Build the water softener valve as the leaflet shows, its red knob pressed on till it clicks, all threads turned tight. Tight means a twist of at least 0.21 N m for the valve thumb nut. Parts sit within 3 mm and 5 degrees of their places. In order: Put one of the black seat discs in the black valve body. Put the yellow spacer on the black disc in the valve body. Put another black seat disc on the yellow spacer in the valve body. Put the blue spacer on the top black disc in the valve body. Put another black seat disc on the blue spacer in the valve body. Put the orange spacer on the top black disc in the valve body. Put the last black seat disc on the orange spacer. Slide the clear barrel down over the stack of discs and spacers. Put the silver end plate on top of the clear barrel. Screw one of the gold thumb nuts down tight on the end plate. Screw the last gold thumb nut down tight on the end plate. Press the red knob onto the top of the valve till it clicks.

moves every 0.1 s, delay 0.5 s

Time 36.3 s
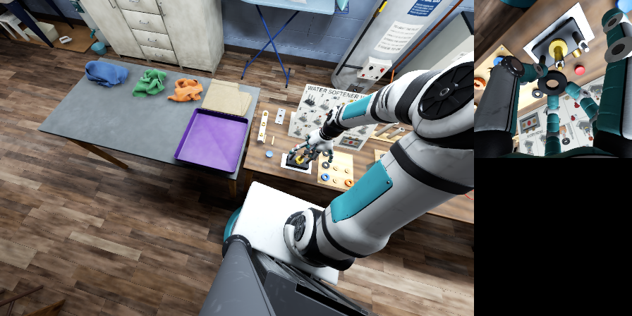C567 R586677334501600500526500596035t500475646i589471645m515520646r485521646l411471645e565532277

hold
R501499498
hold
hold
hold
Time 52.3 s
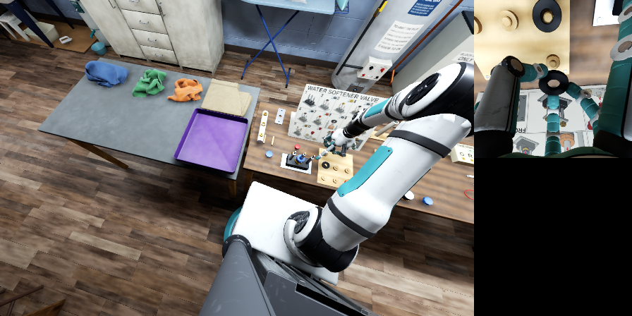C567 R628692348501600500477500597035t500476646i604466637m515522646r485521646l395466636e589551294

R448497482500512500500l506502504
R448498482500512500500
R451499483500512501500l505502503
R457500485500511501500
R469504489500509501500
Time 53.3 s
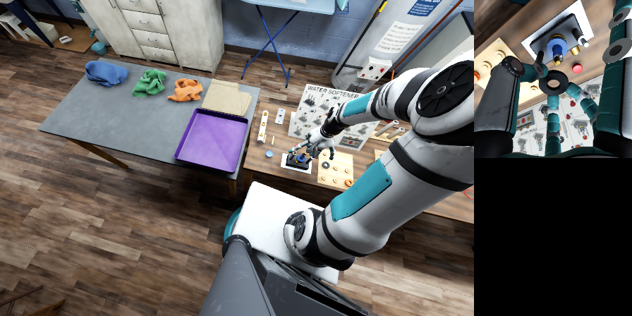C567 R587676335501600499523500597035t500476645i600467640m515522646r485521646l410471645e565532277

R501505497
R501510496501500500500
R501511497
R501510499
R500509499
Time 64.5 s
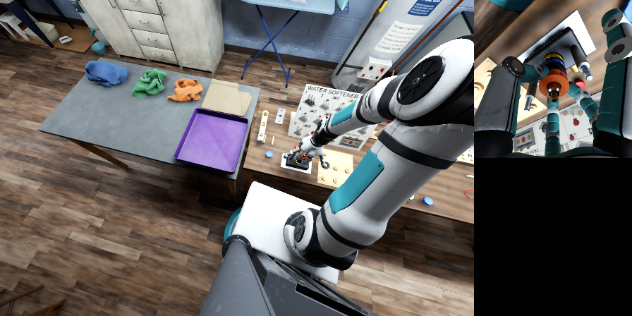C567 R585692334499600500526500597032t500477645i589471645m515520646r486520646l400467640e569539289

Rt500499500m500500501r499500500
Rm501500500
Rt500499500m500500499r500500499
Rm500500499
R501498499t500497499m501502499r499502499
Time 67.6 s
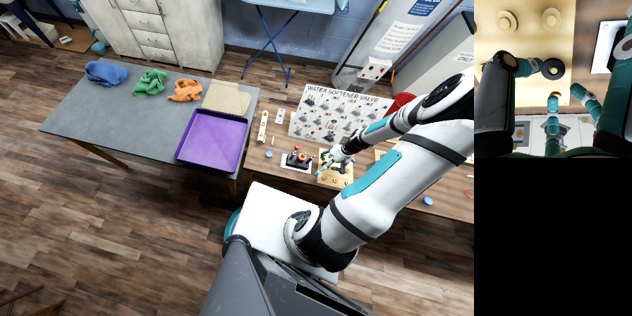C567 R624703329500600500469500595052t500466646i613463629m520528646r480528647l388464630e593552292

R500502499
R500500498
hold
hold
Rt500503500m498498500r502497500l499500499
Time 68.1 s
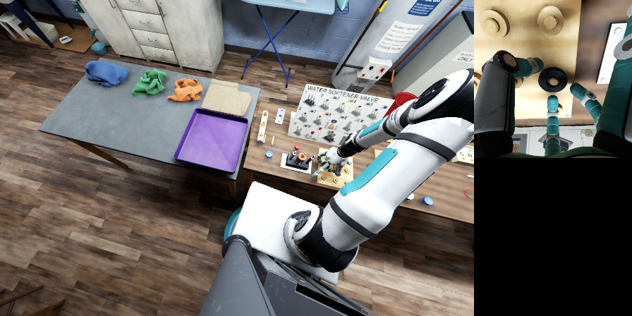C567 R623712330500600500469500595052t500466646i613463629m520528646r480528647l388464630e596557296

Rt500507500m496495500r504494500
Rt500510500m494493500r504494500
Rt500505500m497497500r503496500
Rt500504500m497496500r504496500l498499498
R500498499t500505498m498496499r504496498
R500489499500501500500t500515492i497501502m492489494r509488493l501500501
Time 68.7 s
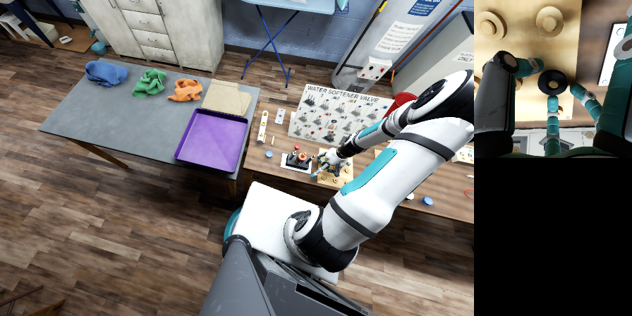C567 R624712330500600500470500595047t500469646i613463629m519526646r481526647l389464631e596557296

R499478499500502500500t500525485i494502505m487482488r513482487l504501504
R497465500500506500500t500526484i494502505m486481487r513481487l507502506
R493455500500510500500i494502505m486480487r514480487l507502506
R486451501500513500500i494502505l506502505
R477453502500514500500t500525485i494502505l506502504
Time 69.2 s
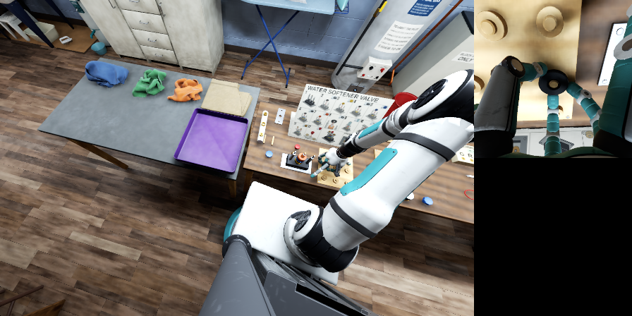C567 R623711329500600500470500596037t500475647i612464630m516522647r484522647l388464630e596556295

R468459503500514501500i494502504
R460466503500514501500i494502504r513480488l503501502
R454474504500513501500i495502503l505502503
R451481504500513500500i494502503l506502504
R452489504500513500500
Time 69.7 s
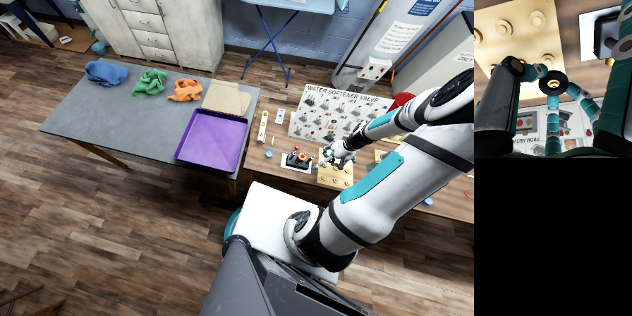C567 R617688330501600501489500599035t500476646i603466637m515521646r485521646l397467638e583541284

R456496504500513501500i495502503m487480488l504501502
R471505502500511501500i495502503l502501501
R486511500500507501500
R496509499500503501500i497501501l502501501
R499503499500501501500
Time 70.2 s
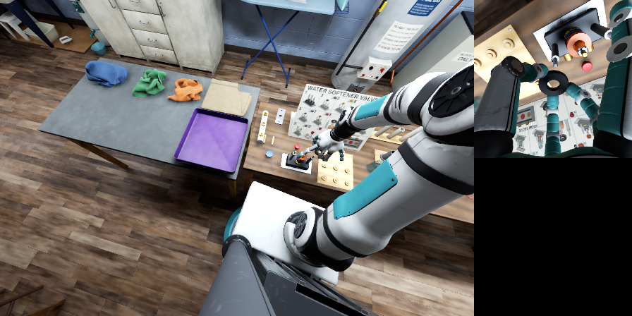C567 R593675333501600500515499599035t500476646i594469643m515522646r485521646l405469643e567532275

hold
hold
R502505498
R502511498
R501512499m488479488l501500500
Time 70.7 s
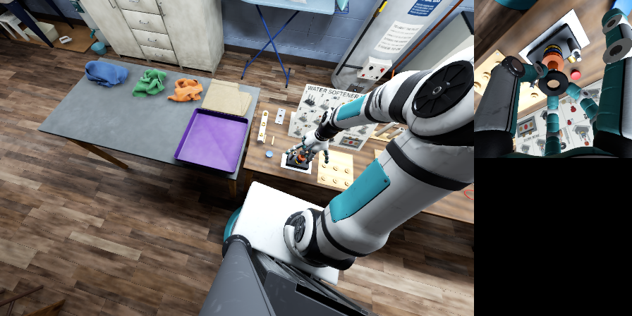C567 R584678334500600500526500597035t500476646i589471645m515522646r484521646l408470644e565533278

R501510499
R501510499
R500512498m488480487l502500501
R500514498
R500516499
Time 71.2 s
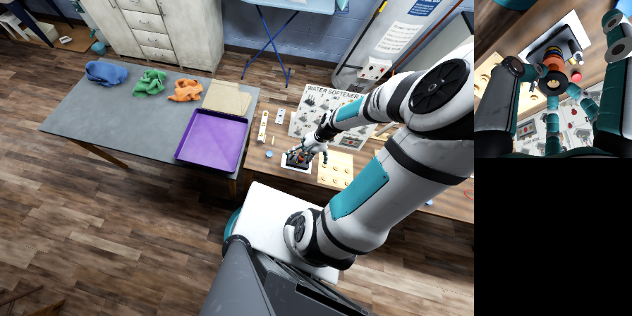C567 R585682334500600500526500597035t500476646i589471645m515521646r485521646l409471645e566534281

R501510499
hold
hold
hold
Rt500523486m489482489r512482489
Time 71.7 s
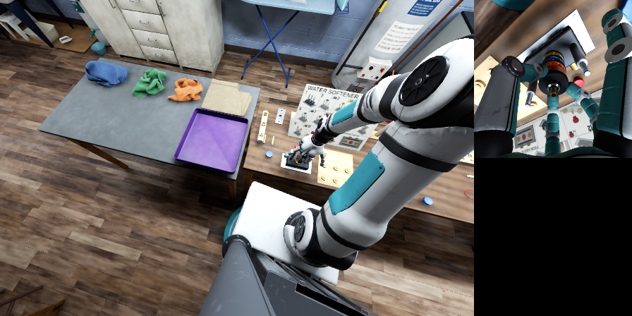C567 R585690334500600500526500597035t500476646i589471645m515521646r485521646l411471645e569538287

Rt500511495m495491496r505492496
Rt500499500m500500501r500500501
Rm500501500r500501500
Rm500501500r500501500
Rt500500499m500500499r500500499
R500498499t500499499m501501499r499501499
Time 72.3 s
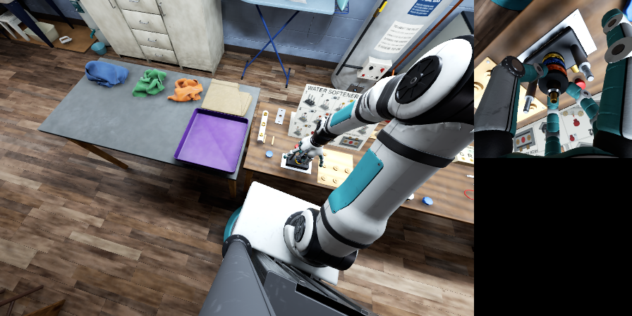C567 R585690334500600500526500597035t500475646i589471645m515521646r485521646l411471646e569538288

R500496499t500494499i504499498m503504499r497504499l496499498
R500489499t500489501i512496493m507509500r494509500l487496492
R501479498t500487501i513496492m507510501r493510501l482494488
R504466498502500500500t500489501i513496492m507509501r493509501l482495488
R510457498504501499500i511496493l487496490
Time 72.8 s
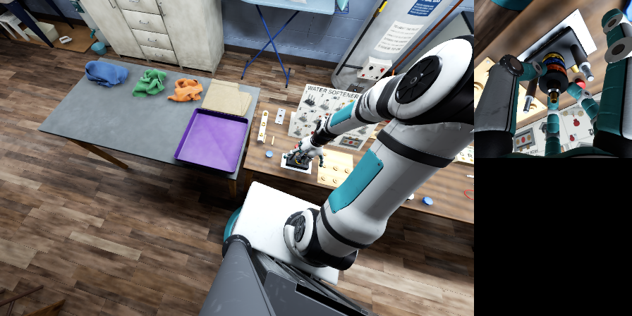C567 R585690334500600500526500597040t500473646i589471645m517523646r483523646l411471646e569538287

R522457497506501497500i508497494m502503500
R535465495508500496500i507497494l496499496
R545481494511500493500i505498495
R551496494513501490500
R553506495513501489500
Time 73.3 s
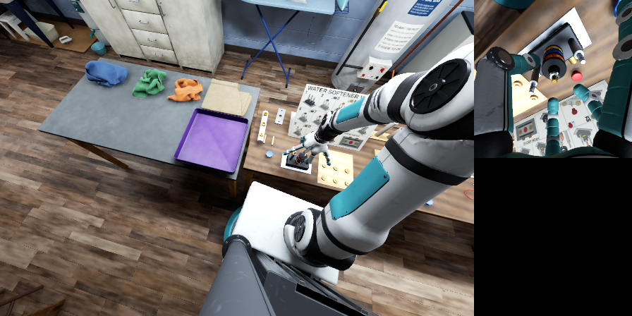C567 R587676334501600503527497596067t500458647i605466636m525534647r476534647l392465633e565532275

R553511495511501489500
R553514495505501492500
R553514495501501494500
R553514495499501496500
R553514495498501497500
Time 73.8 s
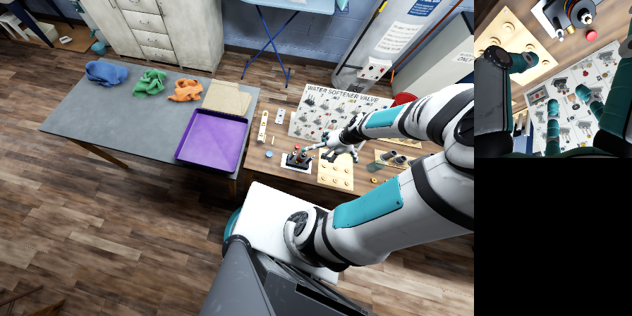C567 R611668332514596523525474593070t500457647i612463629m525535647r475535647l388464629e567528264

R553514495498501497500
R553513495498501497500
R553513495495501500500
R553513496493501504500
R553513496491501508500
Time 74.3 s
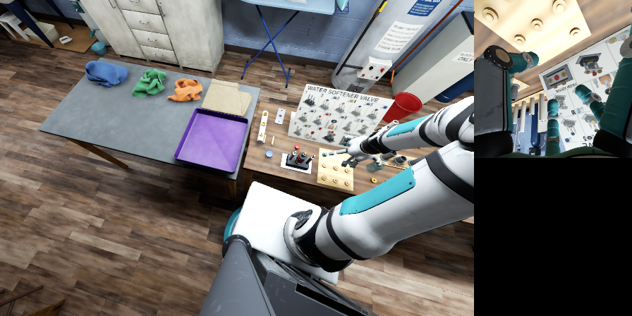C567 R639675330524594526524468592070t500457647i613463629m525535647r475535647l388464629e582534271

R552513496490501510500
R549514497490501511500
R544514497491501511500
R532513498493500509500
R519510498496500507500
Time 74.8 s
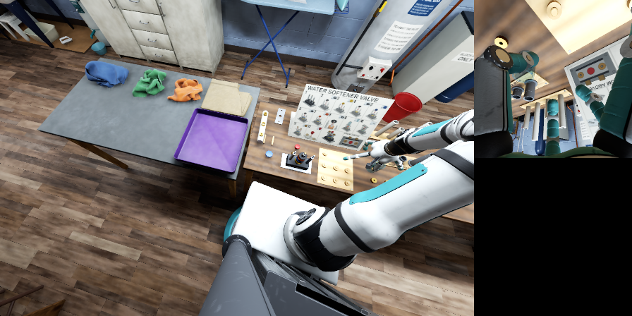C567 R668683327519597516526480594070t500457647i613463629m525535647r475535647l388464629e600547278

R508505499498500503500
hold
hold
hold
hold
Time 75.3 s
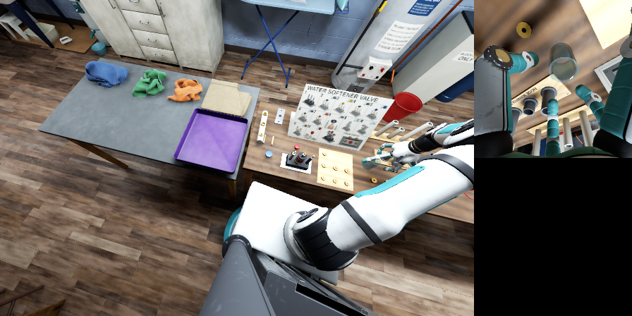C567 R688691325500600501529499596070t500457647i613463629m525535647r475535647l388464629e617567282

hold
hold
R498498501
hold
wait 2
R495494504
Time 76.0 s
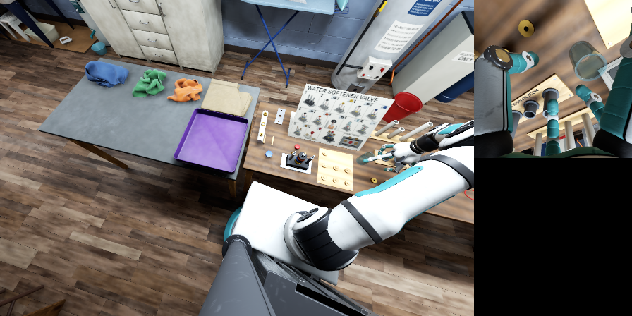C567 R688691326500600500529500596070t500457647i613463629m525535647r475535647l388464629e618568283

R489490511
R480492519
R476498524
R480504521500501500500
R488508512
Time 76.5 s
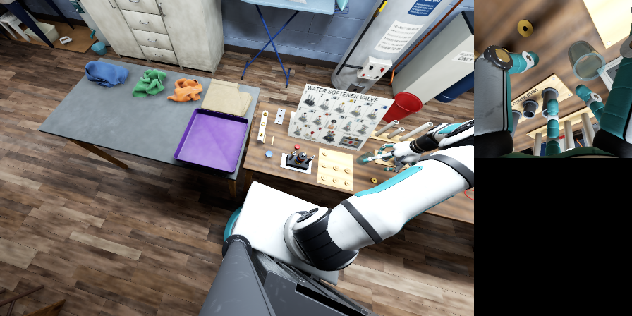C567 R688691326500600500529500596070t500457647i613463629m525535647r475535647l388464629e617568283

R494506504
R498502501500500500500
R499499499
hold
R500500499
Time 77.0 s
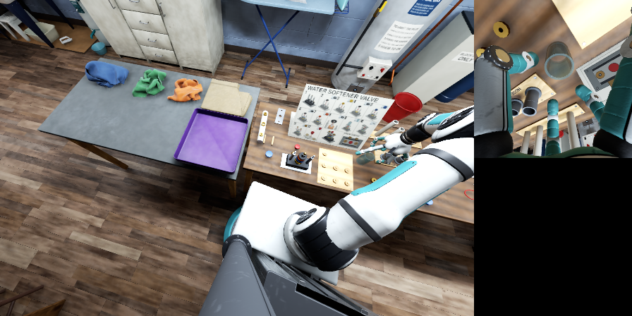C567 R679690336500600500530500596070t500457647i613463629m525535647r475535647l388464629e613566288

R500508499
R499516499
R499519499
R499519499500499500500
R499517500
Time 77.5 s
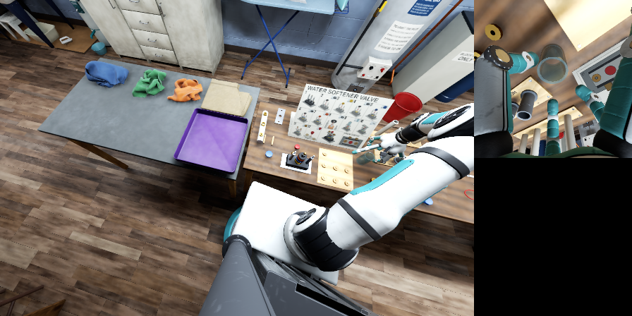C567 R678691337500600500530500595070t500457647i613463629m525535647r475535647l388464629e613567288

R499514499
R499507499
hold
hold
Rt500502500m499499500r502498500
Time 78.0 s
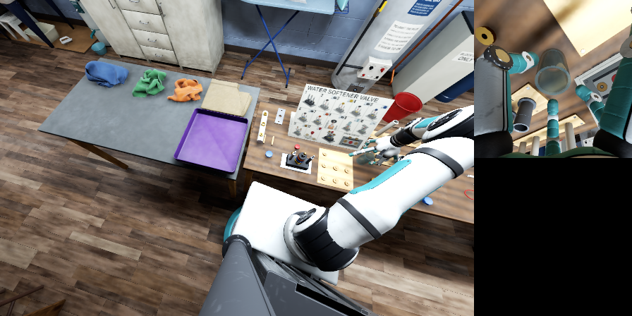C567 R678701337500600500529500596070t500457647i613463629m525535647r475535647l388464629e616573290

R500499500500501500500t500505500m497496500r504495500
Rt500508500m495493500r505493500
Rt500510500m494491500r506491500
R499499499t500510500m494491500r503495500
R499497499t500505500m497496500r504495500
R499489499t500501500r501499500
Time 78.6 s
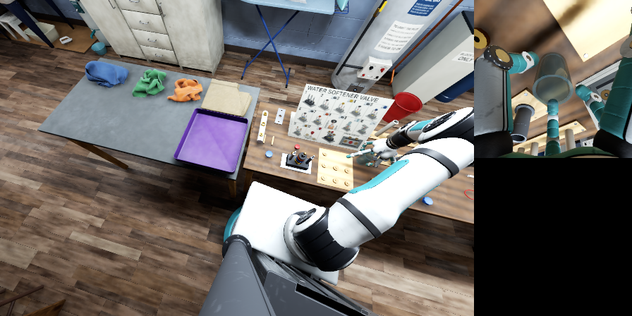C567 R678704337500600500529500596068t500458647i613463629m525535647r475534647l388464629e616574291

R497479499501499499500t500507497i498501502m496495497r505493497l500500501
R489468499502499497500t500515493i496502504m492489494r509488494l502501502
R478461498504500495500t500520490i494502505m490485492r511485491l506502505
R465463497506500493500i494502505m490486493r511486492
R456470497509499490500t500519491i494502505r511485492l506502505
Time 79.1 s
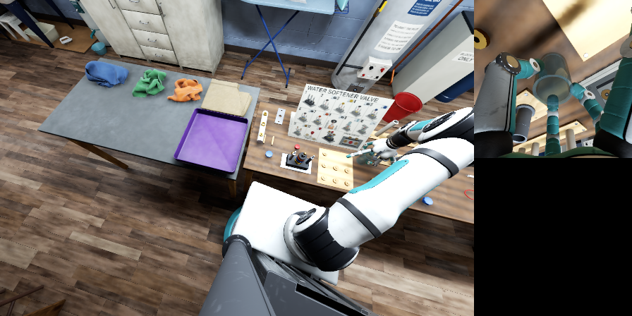C567 R678703337500600500530500595049t500468647i613463629m519527647r481526647l388464629e616573290

R451476497511499489500i494502505l506502505
R449480496512499490500i494502504l506502504
R448483495510499492500i494502504l506502504
R448483495508499494500i494502504r510485493l507502504
R449483497506499498500i493502504l507502504
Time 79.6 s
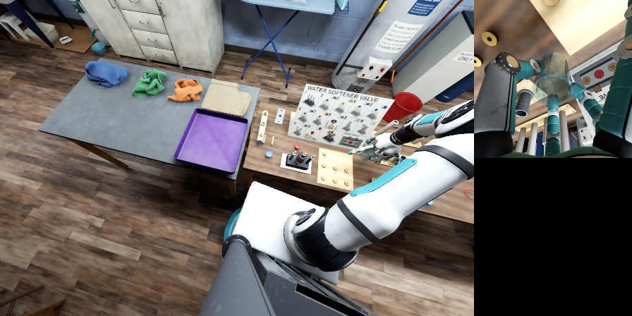C567 R667686337509599508528490595045t500469646i607465634m519525646r482525646l393465633e601551284

R450484497504499501500
R450484497503499503500i493502504l505501503
R449483497501499504500i494502503l504501503
R449483497497499507500
R450483498493499509500l505502502
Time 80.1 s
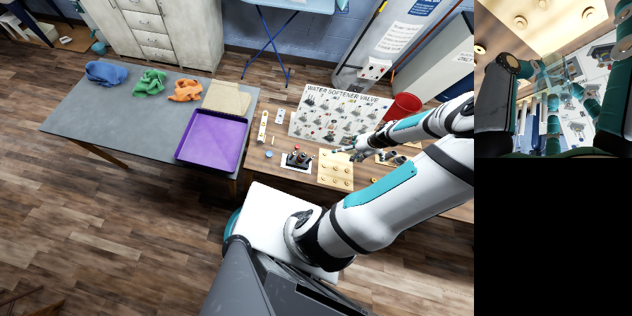C567 R640675336525593526523468592045t500470646i598468640m519525646r482525646l401468640e580535274

R451484499488499511500
R451486499484499512500
R452490499485499510500
R456496499487499508500
R470504499491499505500
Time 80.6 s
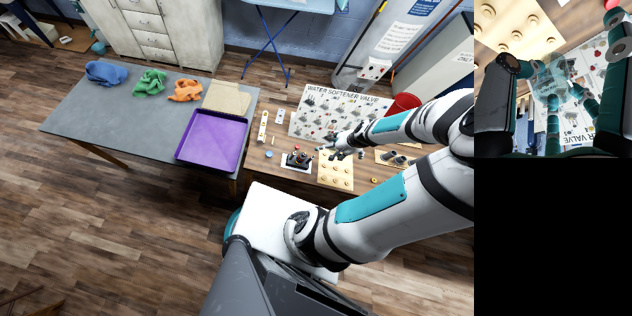C567 R612667335518595527524469592045t500470646i590471645m518525646r482525646l408470644e565528263

R485510500495499503500
R495508499497500502500
hold
R500499499500500501500
hold
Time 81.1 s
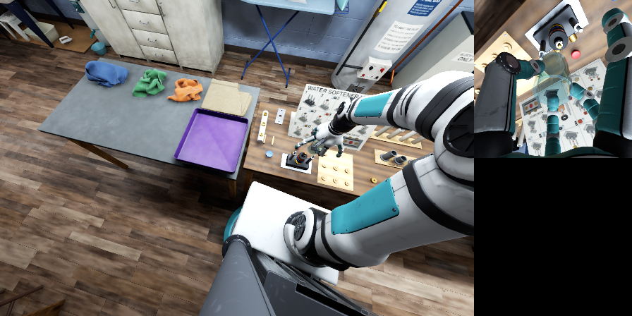C567 R587662334502600503526496596045t500470646i589471645m518525646r482525646l412471645e561528265

hold
hold
hold
R502500498
hold
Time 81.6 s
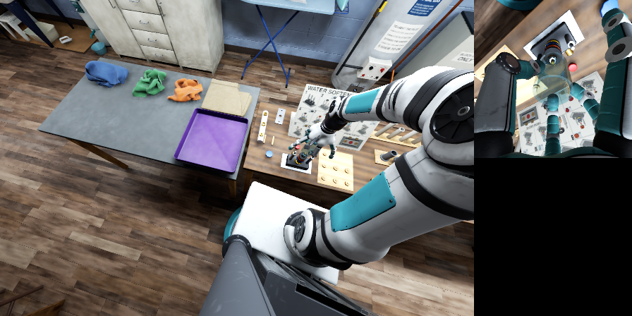C567 R584665334500600500526500597045t500470646i589471645m518525646r482525646l412471645e562529268

hold
hold
R501508498
R501517498
R501522499
R501521499501500500500
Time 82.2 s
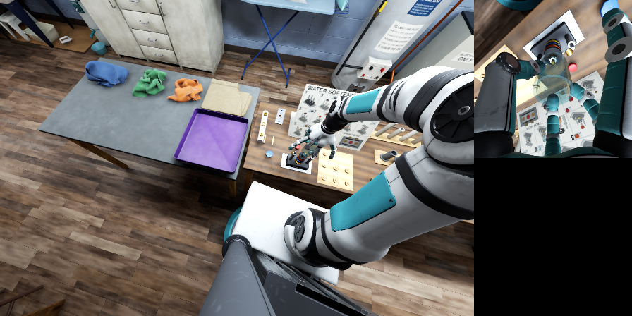C567 R584665334500600500526500597045t500470646i589471645m518525646r482525646l412471645e562529268

R501517499
R501512499
R500512499
R500515498
R500517499
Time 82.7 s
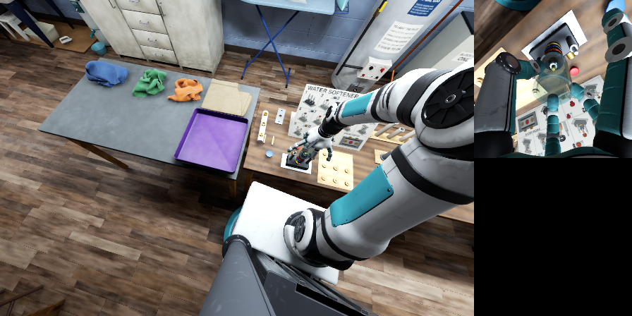C567 R585674334500600500526500597045t500470646i589471645m518525646r482525646l412471645e564531274

R501518499
R501519499
R501519498
R500517498
R500514499
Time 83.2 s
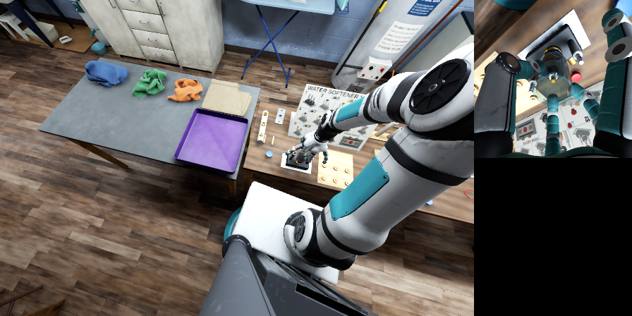C567 R585683334500600500526500597045t500470646i589471645m518525646r482525646l412471645e567535281

R500508499
hold
hold
hold
Rt500515494i501500500m492489495r508488494l498499500
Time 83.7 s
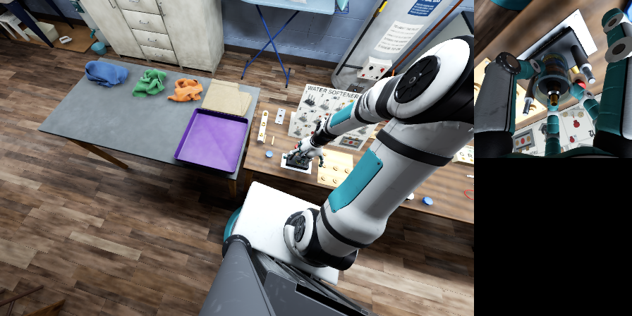C567 R585693334500600500526500597045t500470646i589471645m518525646r482525646l412471645e569540289

Rt500499502i507498497m502502503r498502502l492497497
Rt500472507i513496492m516521506r486519505l487496493
Rt500450503i517494489m526536504r469542502l482494488
Rt500449499i516495489m526536500r473538500l484495488
Rt500467495i511496492m518525497r481527497
Rt500484495i507498494m513519494r489516495l493498494
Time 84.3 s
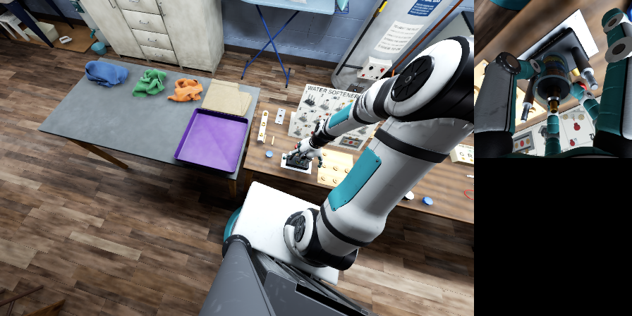C567 R585694334500600500526500597046t500469646i590471645m518525646r482525646l410471644e570540290

Rt500494498
Rt500497499
R501496499t500507500m500500499r500500499
R501488499500501500500t500514500m497495500r503495500
R500477499500505500500m494492500r505492500
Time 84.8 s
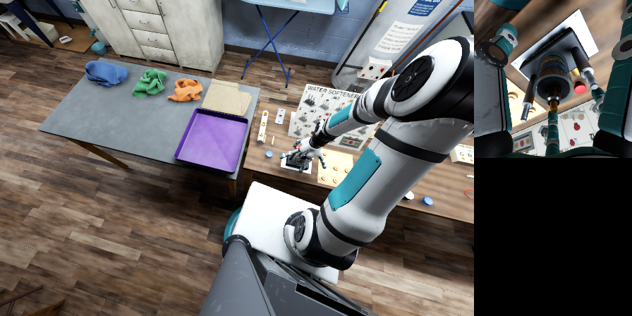C567 R585694334500600500526500597146t500415649i610464632m546563650r453565649l390464632e570540290

R499464502500512500500t500509499m494491500r506491500
R497457507500520500500t500505499m494491499r506492499
R493457519500526500500m494491500r506492500
R488465530500529500500t500503500m494491500r506492500
R485479541500529500500t500504500m493491500r507491500
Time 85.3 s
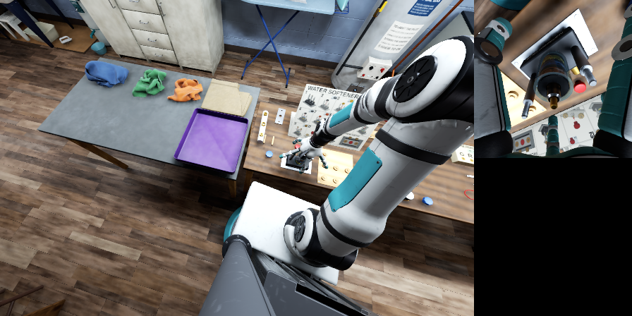C567 R585690334500600500527500596150t500421647i612464630m550569647r450569647l388464629e568537286

R483493546500527500500t500506500m493491500r507491500
R482503548500524501500t500508500m493491500r507491500
R482508548500522501500t500508500m493490500r506491500
R482510548501521500500t500508500m493490500r507491500
R482510547501521500500t500508500m493490500r507491500
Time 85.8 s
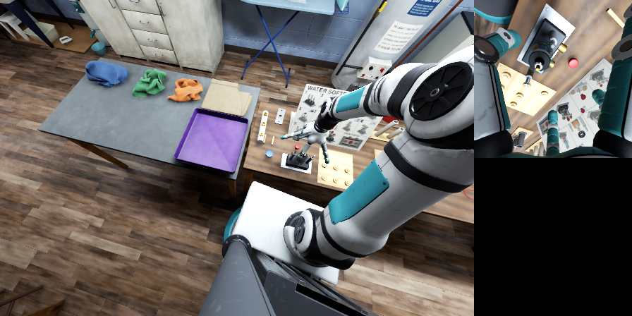C567 R581670345501600501565499576123t500429647i612464630m540555647r459556647l387464629e562533279

R482510546501521500500t500508500m493490497r507490498
R482510547501520500500t500508500m494491494r507490494
R482510547501520500500t500509500m497497498r503496499
R482510547501521500500t500510499m498497496r502497497
R483510547501521500500t500511495m499499498r501498497
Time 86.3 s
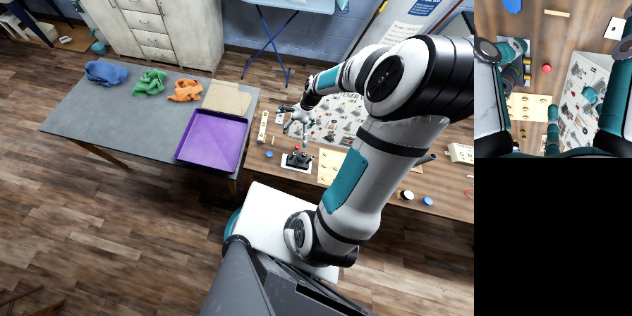C567 R571673371501600499591500540093t500440647i612464630m530542647r469543647l387464629e560544298

R484512547501520501500t500502499m498497498r502497498
R489517546501520501500t500501500m500500499r500500499
R497524540501519500500t500503497r500500499
R511532525501514500500t500509497i500500499m497496498r503496498l501500501
R524537510502508500500t500502499m500501500r500500499l500499500
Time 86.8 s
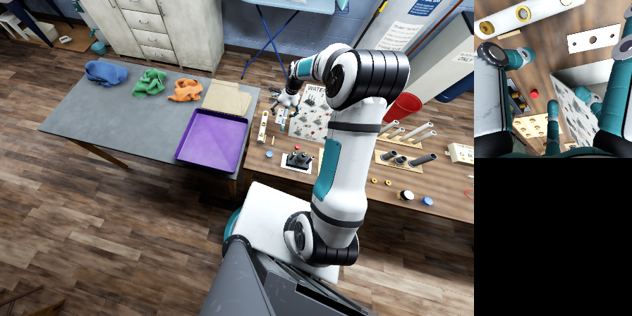C567 R561679398501600499600499502069t500453646i612464630m524532642r476533643l387464629e556562315

R531536499t500501499i502499498m500501501
R529531494501500500500i502499498
R522523494
R514514495i502499498l500501500
R506505497
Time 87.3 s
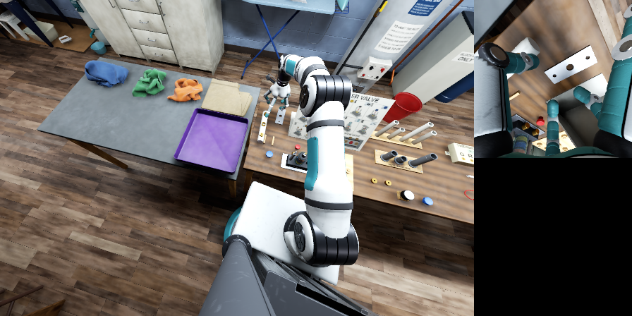C567 R560693417500600499595499470059t500462642i611464631m522530640r478530640l388464629e558586327

hold
hold
hold
R501505499
R501512499
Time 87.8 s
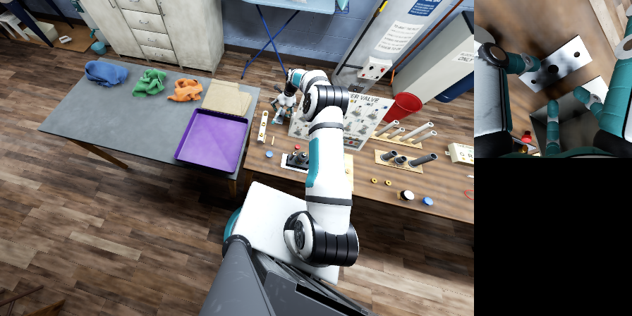C567 R572706416500600499595500469062t500461641i612463630m522532641r477531640l388463629e562592328

R501517498
R501516499501500501500
R501514499
R500510499
R500506498
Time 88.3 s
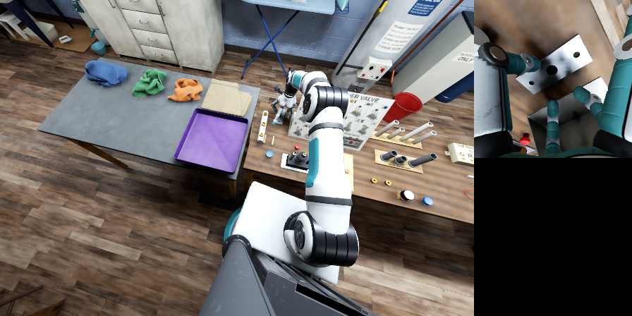C567 R572709416500600499595499469062t500461641i613463629m522532641r477531640l387464629e562594329

hold
hold
R500502499t500504496m499497496r503497496
R500504499t500505494m498496494r503496494
R501505498m498496494r503496494
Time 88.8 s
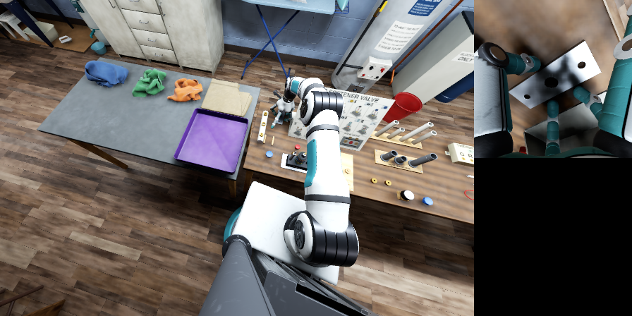C567 R572716416500600500595500469062t500461641i613463629m522532641r477531640l387464629e563598330

R501505498t500503496m497496495r503496495
R501504498t500501499m497496497r503496497
R501504498t500498504m500499500r500499500
Rt500500504i498501501m499498500r501498500l502500502
Rt500502503i495502505m499498500r501498500l506502505
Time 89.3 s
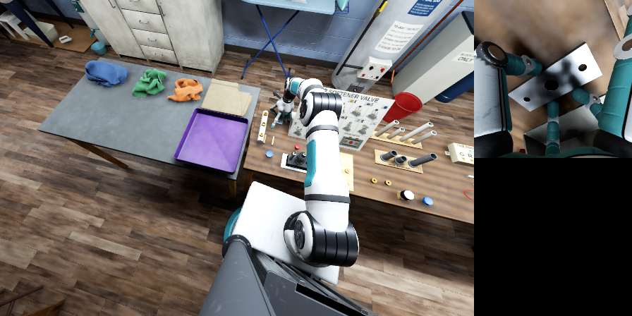C567 R572717416499600500595501469053t500466636i613463629m520528636r480528635l387464629e563600330

Rt500503502i494502505
R502505497t500505498i494502505m498496497r502496497l506502505
Ri493502506l506502505
Ri495502504l506502505
Ri497501502l506502504
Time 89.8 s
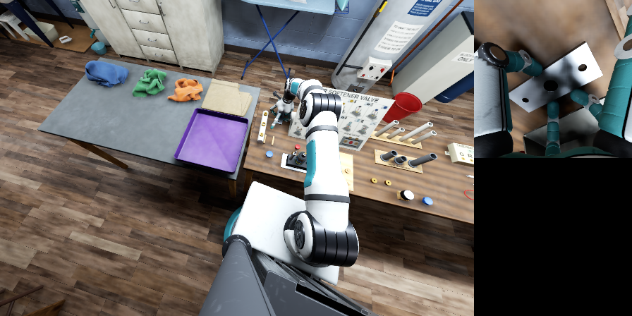C567 R572718417499600501595501469051t500465636i611464630m519527634r481526634l388464630e563600331

R502503497r501496499l506502504
R501500497m499497499l506502504
R501495497i498501501l506502504
R499487498i497501502m500497499l506502504
R495479498t500506498i496501502l507502504
R486469497t500505498i496501502m497495498r503495498l507502504
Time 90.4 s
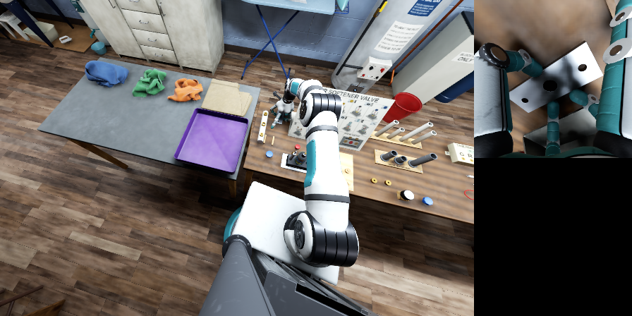C567 R572718417499600501595502469049t500465635i600468640m518526633r482526633l396467637e563601330

R479462495t500502497l507502504
R478459491500498500500t500498499i517494487m499500501r501500501l483494487
R486474492t500501499m498499501r502498501
R496491496t500503500m498497501r503497501
Rt500503500m497496500
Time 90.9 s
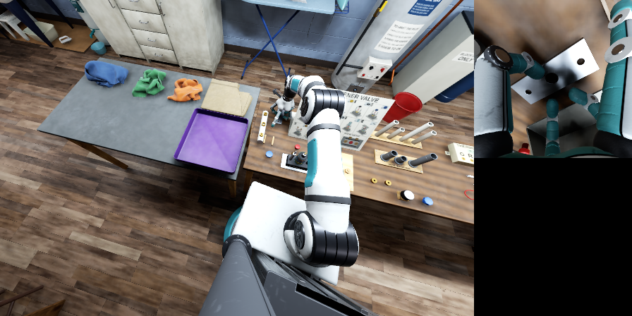C567 R569710415500600500595501469041t500471634i596469642m518523632r483522632l405469642e561593329

Rt500505500m497496500r503496500
Rt500505500i501500499m497496500r503496500
Rm497496500r503496500l499500500
Rt500504500m497496500r503496500
Rt500504500m497496500r503496500
